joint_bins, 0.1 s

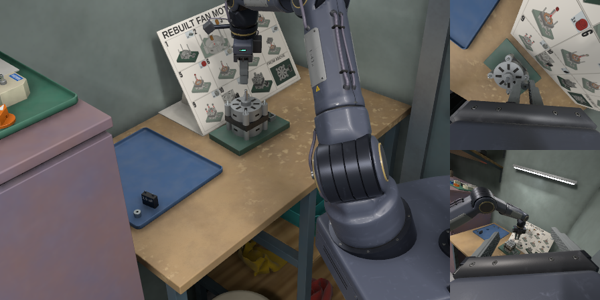R joints 11 -26 5 119 70 62 63, 349 -122 489, 55 83 -7, 78 -48 39, 110. L joints -24 53 -49 62 18 71 58, 610 241 154, 4 1 -100, 95 -32 3, 16. Torso joints 569. Base. Camera -668 588 857, 80 -18 -58, -25 -97 -5

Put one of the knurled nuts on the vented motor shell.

128 128 128 128 128 128 128 255 129 131 128 128 128 127 129 20 128 128 128 128
